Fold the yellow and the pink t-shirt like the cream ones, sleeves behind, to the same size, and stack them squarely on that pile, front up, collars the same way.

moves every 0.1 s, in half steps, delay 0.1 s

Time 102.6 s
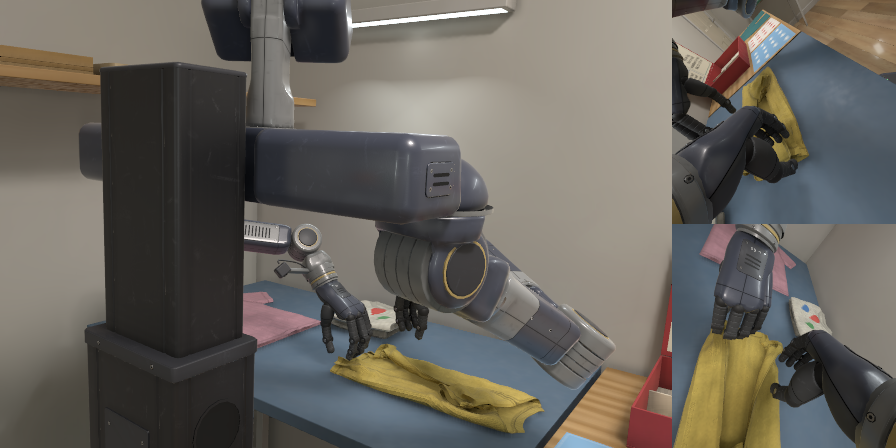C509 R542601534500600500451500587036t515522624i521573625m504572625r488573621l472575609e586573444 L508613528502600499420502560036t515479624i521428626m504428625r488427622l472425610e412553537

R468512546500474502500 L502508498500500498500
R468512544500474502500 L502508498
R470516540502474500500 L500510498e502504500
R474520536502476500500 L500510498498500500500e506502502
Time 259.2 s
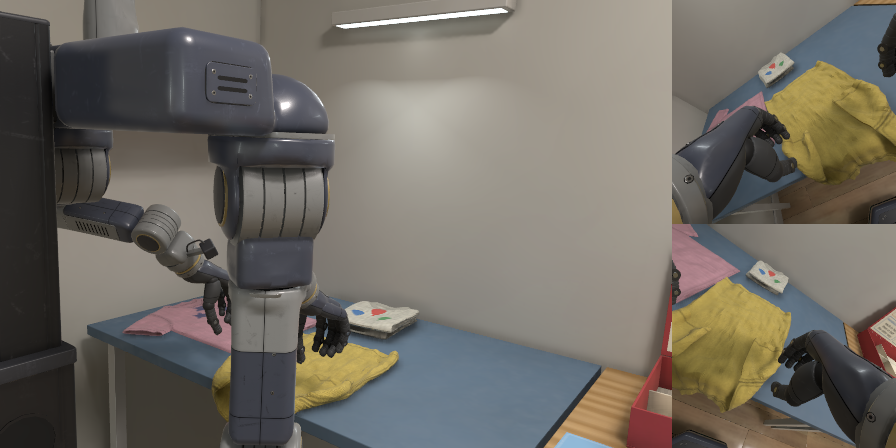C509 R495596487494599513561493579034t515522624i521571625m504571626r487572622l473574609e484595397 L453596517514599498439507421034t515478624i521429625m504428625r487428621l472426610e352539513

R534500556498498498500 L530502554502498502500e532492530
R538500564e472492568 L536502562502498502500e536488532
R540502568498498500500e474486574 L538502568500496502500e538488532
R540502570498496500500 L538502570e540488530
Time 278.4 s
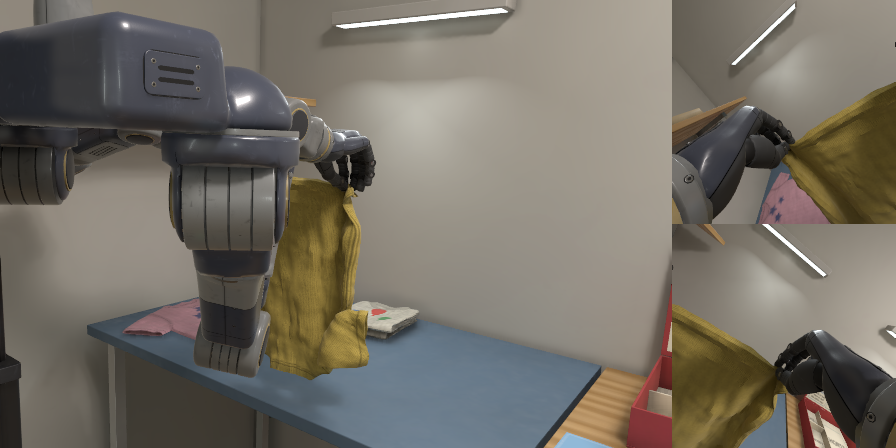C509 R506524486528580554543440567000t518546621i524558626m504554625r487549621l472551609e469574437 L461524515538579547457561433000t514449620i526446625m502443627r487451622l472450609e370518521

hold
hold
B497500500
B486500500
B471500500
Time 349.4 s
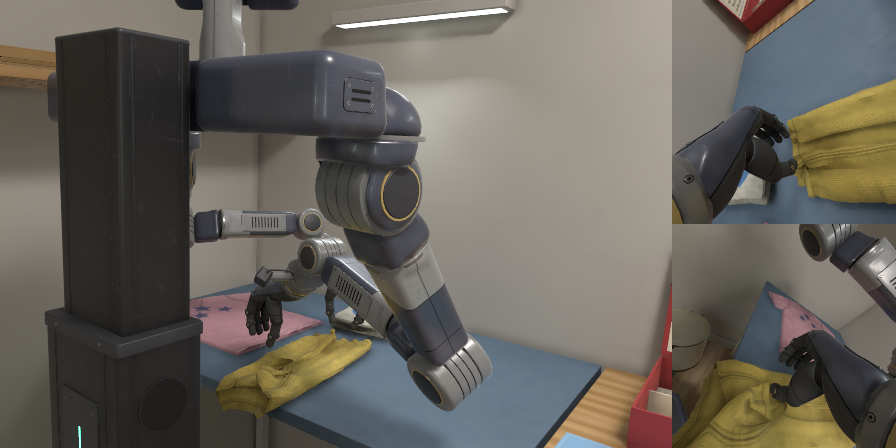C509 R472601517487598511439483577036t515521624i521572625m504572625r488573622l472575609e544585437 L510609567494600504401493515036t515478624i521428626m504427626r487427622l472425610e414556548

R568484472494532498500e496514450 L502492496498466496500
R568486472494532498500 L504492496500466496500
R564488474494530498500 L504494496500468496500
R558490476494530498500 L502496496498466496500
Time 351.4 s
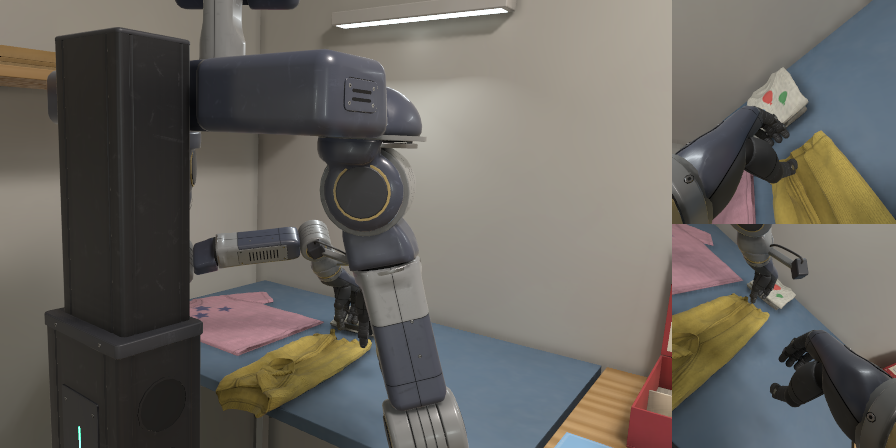C509 R520594501493599511539492592036t515521624i521572625m504572625r488573622l472575609e531591411 L512610567502600502445503416036t515478624i521428626m504427626r487427622l472425610e418572537

hold
hold
L498506498
L498512498
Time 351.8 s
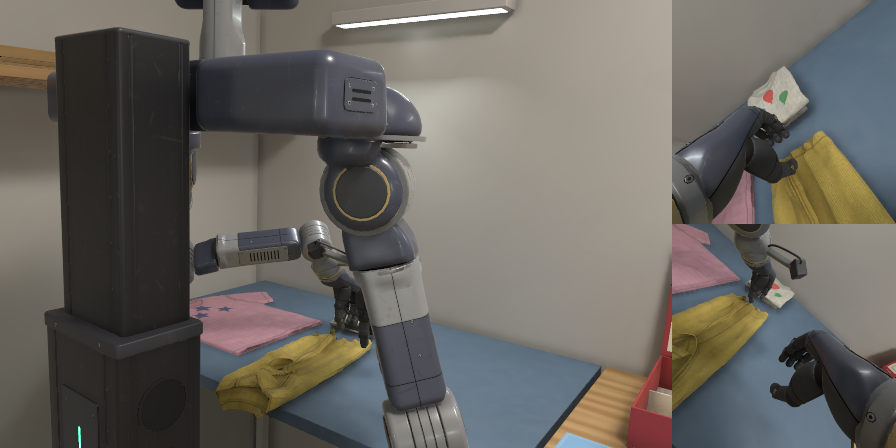C509 R520594501493599511539492592036t515521624i521572625m504572625r488573622l472575609e532591410 L512610567502600502446503416036t515478624i521428626m504427626r487427622l472425610e418572537

L498518498
L498522498
L498524498
L496522498500502502500
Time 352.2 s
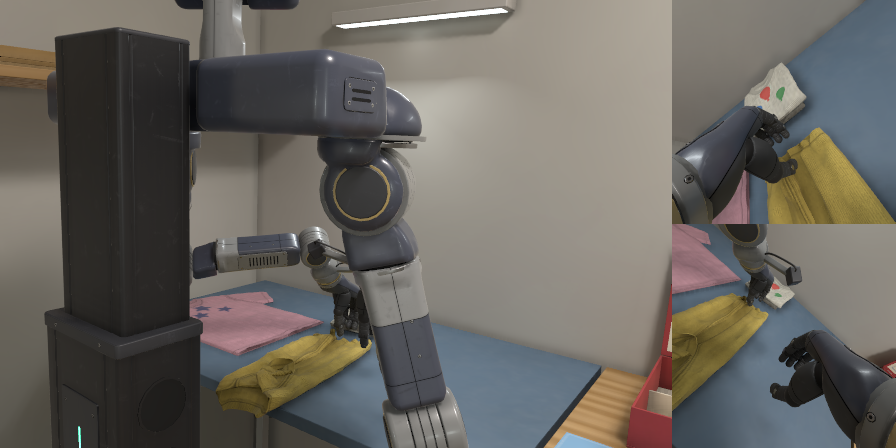C509 R520594501493599511539492592036t515521624i521572625m504572625r488573622l472575609e532591410 L511615567501600502446503416036t515478624i521428626m504427626r487427622l472425610e418574535

L496520498
L498516498500500500500
hold
hold
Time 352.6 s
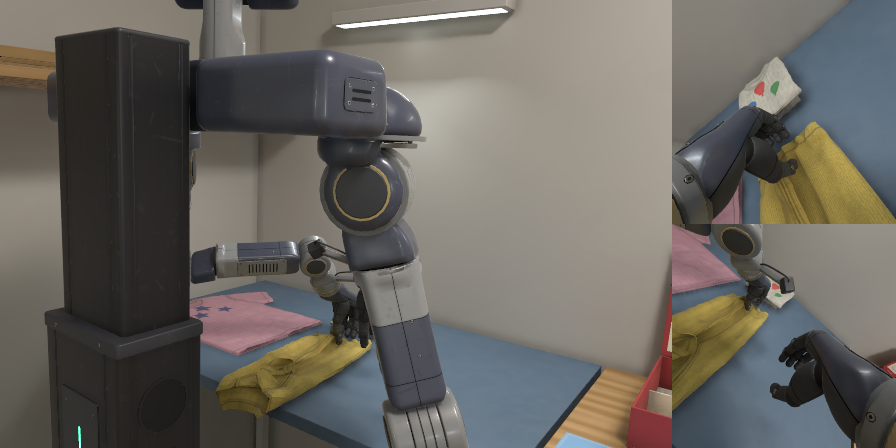C509 R520594501493599511539492592036t515521624i521572625m504572625r488573622l472575609e532591410 L511619567501600502445502416036t515478624i521428626m504427626r487427622l472425610e418575534

hold
L500500498
L500504498
L500506498
L498504498
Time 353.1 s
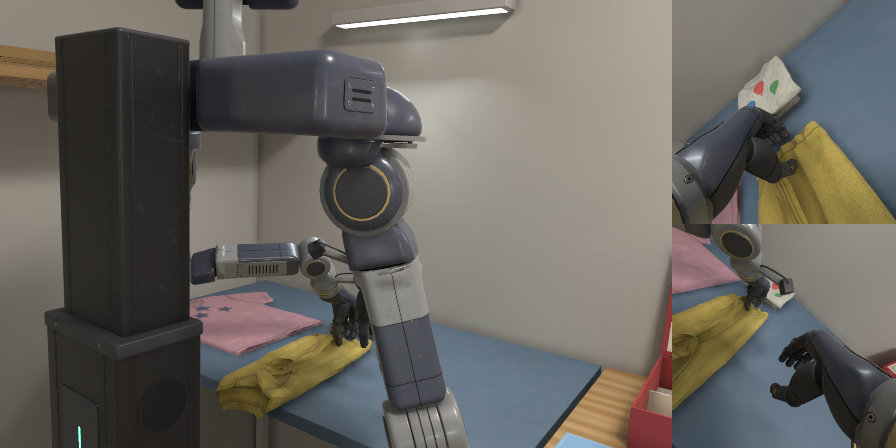C509 R520594501493599511539492592036t515521624i521572625m504572625r488573622l472575609e532591410 L511620567501600502445502416036t515478624i521428626m504427626r487427622l472425610e418575533

L498504498
L500506498
L500508498
hold
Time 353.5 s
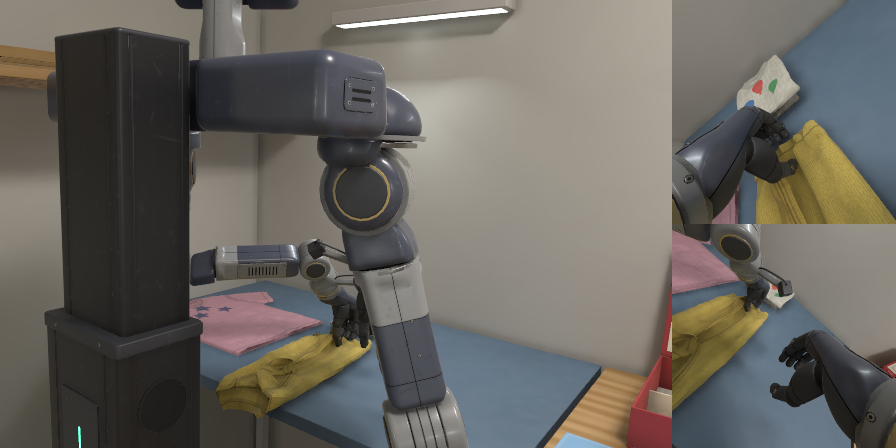C509 R520594501493599511539492592036t515521624i521572625m504572625r488573622l472575609e532591410 L511621567501600502445502416035t514478624i521428626m504427626r487427622l472425610e418575533

Lt501501501
L498506500
L498506498t501499500i500502499m500501499r500507500l500506500
L496506496t501493499i500505499m500503499l500507500
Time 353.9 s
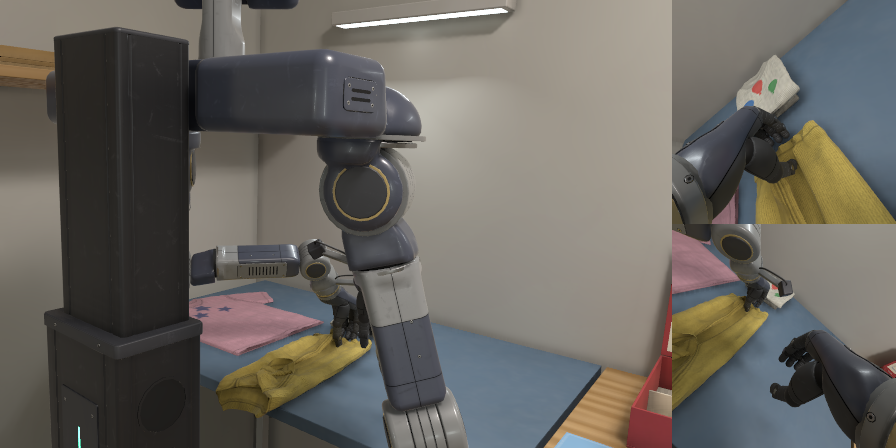C509 R520594501493599511539492592036t515521624i521572625m504572625r488573622l472575609e532591410 L511620567501600502445502416036t514478624i521428626m504427626r487427622l472426610e418575533

L494506494t501497500i500502500m500501500l500505499
L494506492t501488497i500506499m500503499
L496504494t500498500i500503500m500504500r500499500
L496504494t501490498i500505499m500503499r500501500l500501500
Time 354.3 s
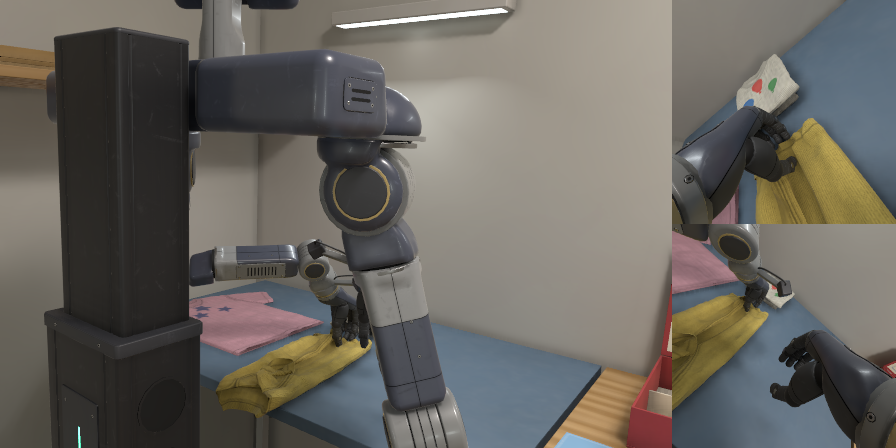C509 R520594501493599511539492592036t515521624i521572625m504572625r488573622l472575609e532591410 L510621566501600501445502416024t515471623i521433625m504430625r487434622l472432609e417576532

L496504494t502480494i500510497m500506499r500502500l500502500
L496504494t504470487i499517494m500508497r500503500l500503500
L496504494t503475489m500508498r500503500l500503500
L496502492t502484492i499511496m500507498r500504500l501504500
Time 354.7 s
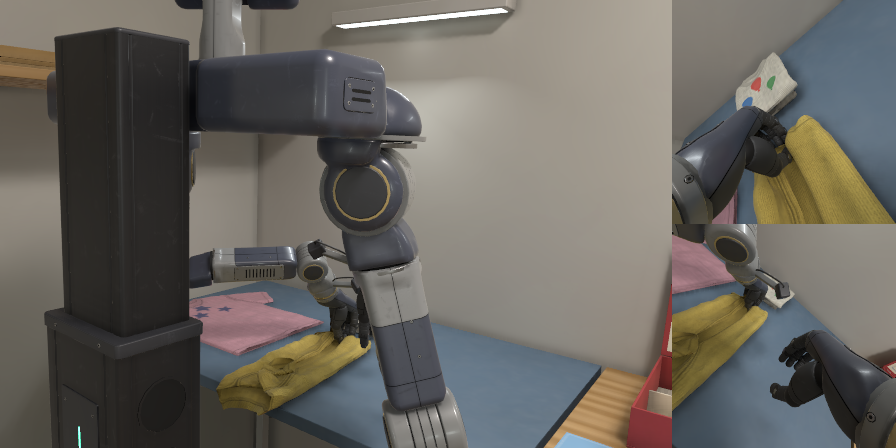C509 R520594501493599511539492592036t515521624i521572625m504572625r488573622l472575609e532591410 L510622565501600502445502416001t516455619i521441622m504438623r487436622l472434609e416577531

L496502492t502483492i500513496
L496504492i500514496m500506499r500503500l500504500
L496504492t503482491i500515495r500503500
L496506492t503481491i499516495m501507499r500503500l500503500
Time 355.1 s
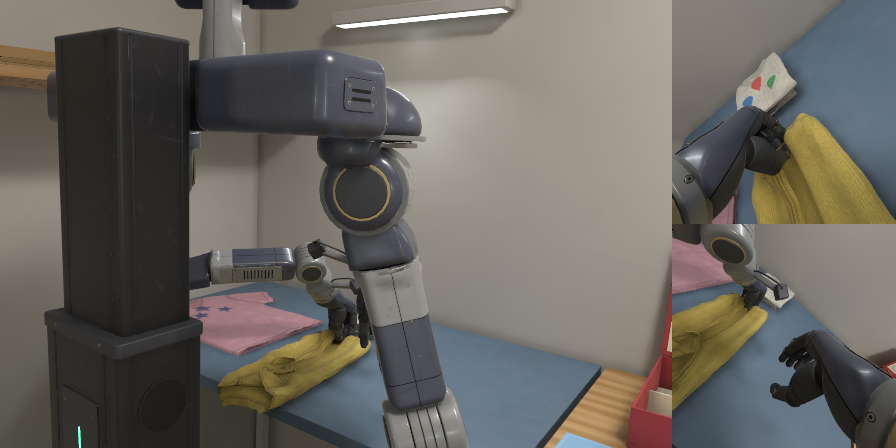C509 R520594501493599511539492592036t515521624i521572625m504572625r488573622l472575609e532591410 L509621564501600502445503416000t516454619i521440624m504440623r487440622l472438609e415577530

L496508492i499517494m501507498r500503500l500502500
L494508490t503480490r500503500l500502500
L494508490t503479489i500519493m500508497r500503500l500503500
hold
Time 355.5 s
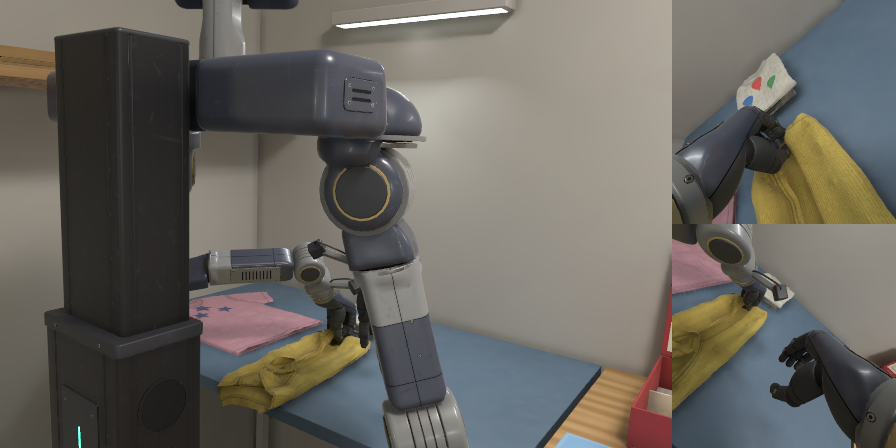C509 R520594501493599511539492592036t515521624i521572625m504572625r488573622l472575609e532591410 L508621563502600503445503416000t516453620i520440624m505441624r487443622l472441609e415578529

hold
Li497520493m500508497r500501500l500501500
L500506494t502478488r500501500
Ll500501500
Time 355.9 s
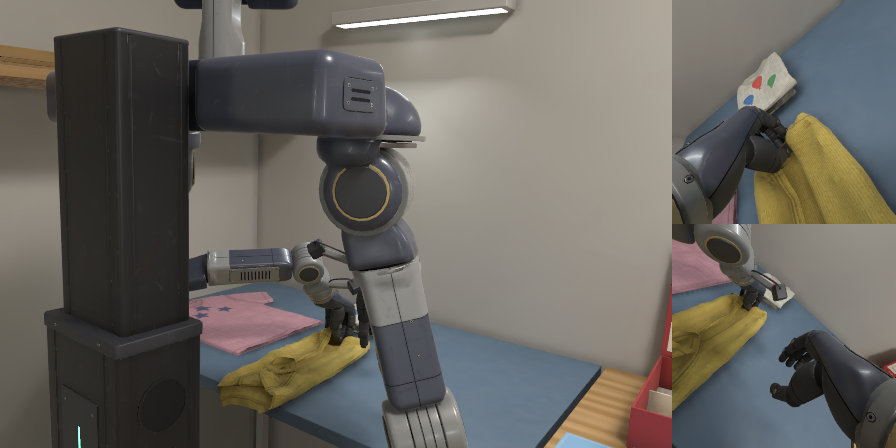C509 R520594501493599511539492592036t515521624i521572625m504572625r488573622l472575609e532591410 L509621563502600502445503416000t516454620i519441625m504443624r487445622l472444609e415578529

Lt504476488i500521492m501508497r500502500l500502500
Lt504476487
Lm501509496
Lt505475486i502522491r500502500l500501500
hold
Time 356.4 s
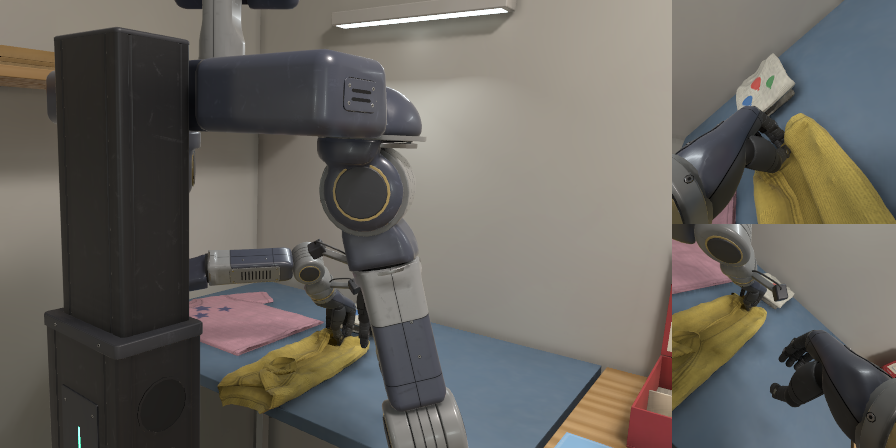C509 R520594501493599511539492592036t515521624i521572625m504572625r488573622l472575609e532591410 L509621562502600502445503417000t514454621i516441625m504443625r487448622l472446609e415578529

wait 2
L498492500500500500500
L496484500
L496474502502498500500
L500466502
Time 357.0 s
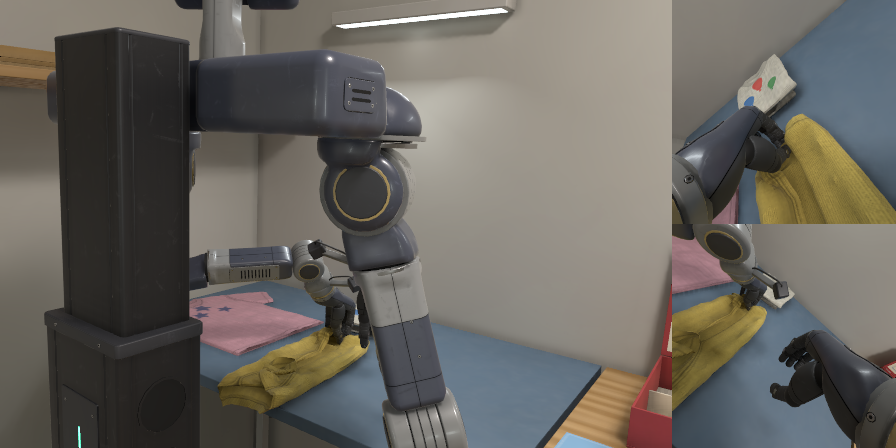C509 R520594501493599511539493592036t515521624i521572625m504572625r488573622l472575609e532591411 L508619563502600502445503416000t515454621i516441626m504443625r487448622l472446609e414577530

L504460504504500498500
L504458506504500498500
L504456510504500498500e504484520
L508456512506500496500e506482522
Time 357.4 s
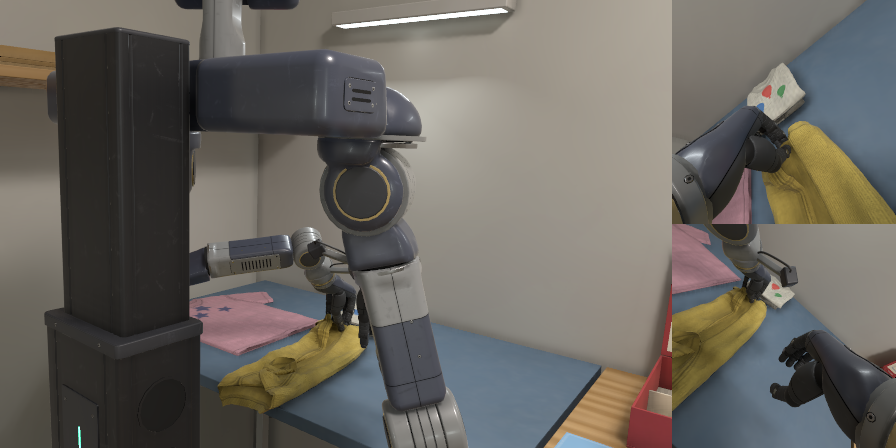C509 R520594501493599511539492592036t515521624i521572625m504572625r488573622l472575609e532591410 L509610564503600505446506416000t515454621i516441626m504443625r487449622l472446609e416575533

L508460514506500496500
L510464518506500496500
L516466524506500496500
L520468530506500496500
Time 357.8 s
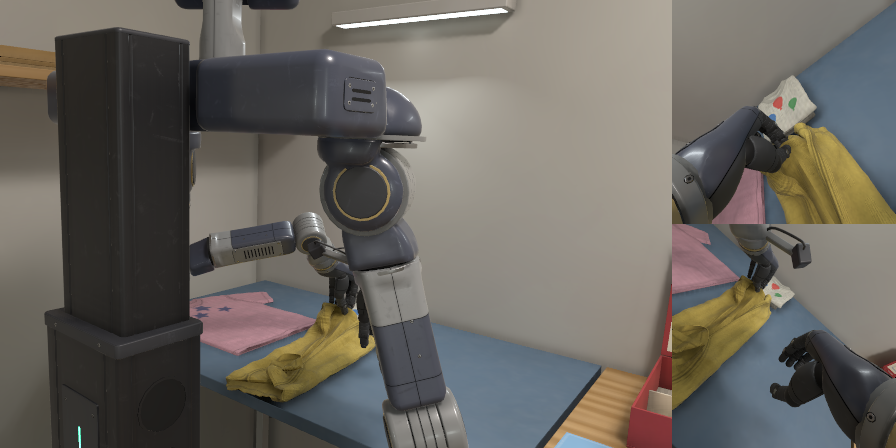C509 R520594501493599511539492592036t515521624i521572625m504572625r488573622l472575609e532591410 L511602569506599510446511417000t515454621i516441626m504443624r487449622l472446609e418572537

L524470536506500496500
L526474538506500496500
L526480540508500496500e520480520
L526486540508500494500e518480518
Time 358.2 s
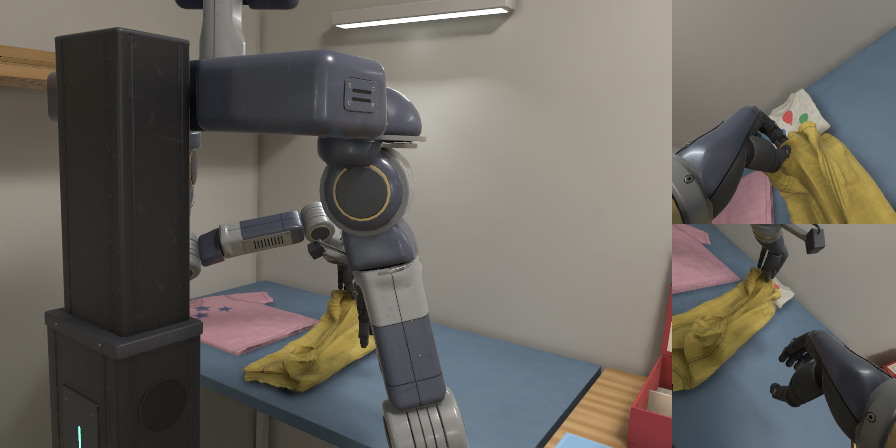C509 R520594501493599511539492592036t515521624i521572625m504572625r488573622l472575609e532591410 L517596577508599514446516417000t515454621i516441626m504443624r487449622l472446609e422568542

L524494538506500494500
L524500538506500496500
L526504538
L528506538504500496500
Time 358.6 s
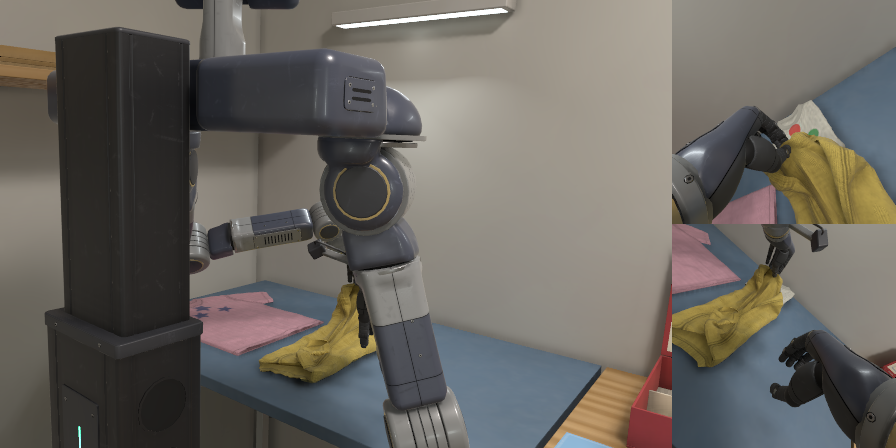C509 R520594501493599511539492592036t515521624i521572625m504572625r488573622l472575609e532591410 L523595587511598518447522418000t515454621i516441626m504443624r487449622l472446609e427565544

L526510540506500496500
L524512540506500496500
L524512538506498496500e524488508
L524514536506498496500
